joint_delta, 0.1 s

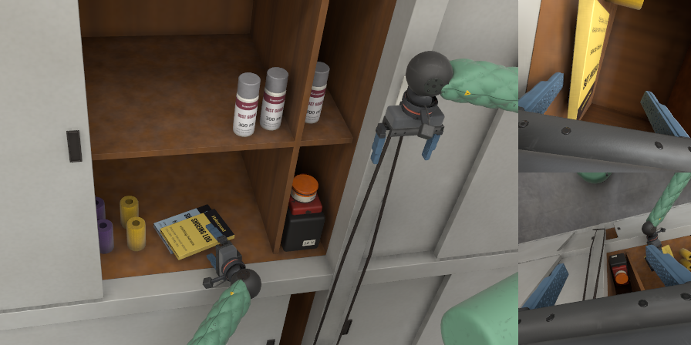R joints 137 29 -94 107 -46 97 -101, 543 6 695, 0 0 -100, 0 100 0, 110. L joints 26 39 -42 103 -31 -61 -12, 884 324 73, 94 31 -16, 15 5 99, 110. Torso joints 886. Camera -376 634 1548, 70 -24 -67, -23 -97 11

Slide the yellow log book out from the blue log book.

R500500500500500500500500 L512492501471501518502500
